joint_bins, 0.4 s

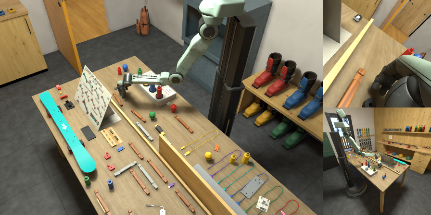R joints 18 20 66 -33 -67 65, 614 -273 862, 0 0 -100, 26 -97 0, 47, tips 19 23 149, 31 89 150, 8 89 150, -14 48 80. Torso joints 812. Base. Camera 622 1339 2298, -14 -69 -71, -98 19 0

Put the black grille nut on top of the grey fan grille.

128 131 110 124 141 137 104 128 128 128 128 128 128 128 128 128 128 128 128 128 128 128 128
